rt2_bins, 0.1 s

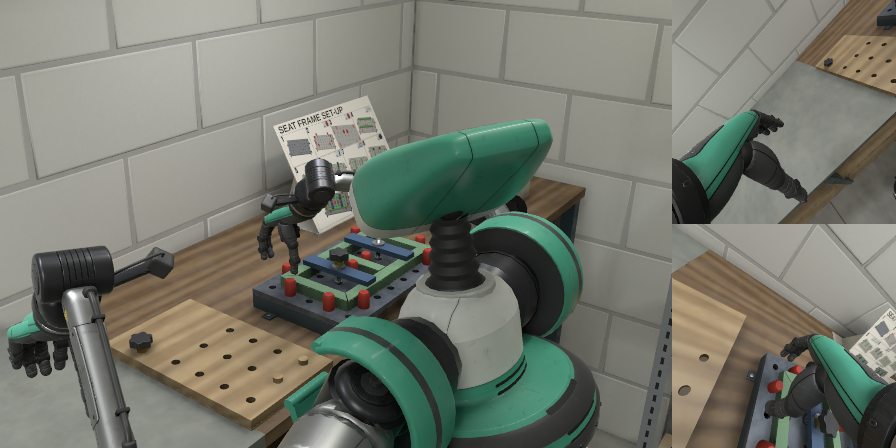R 565 -233 136, 0 1 -100, 97 -23 0, 73, tips 15 2 124, 24 91 126, 6 91 126, -10 41 64, -22 40 58. L 359 382 271, 0 0 -100, -97 24 0, 96, tips 15 12 123, 21 -106 124, 4 -106 125, -13 -107 122, -28 -104 102. Base. Camera -336 800 804, 55 -74 -40, -80 -60 1

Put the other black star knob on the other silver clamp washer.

0 135 145 128 127 128 138 60 128 128 128 128 128 128 128 128 128 128 128 128 128 128 128 128 128 128 128 128 128 0 128 128 128 128 128 128 128 128 128 128 128 128 128 128 128 128 128 128
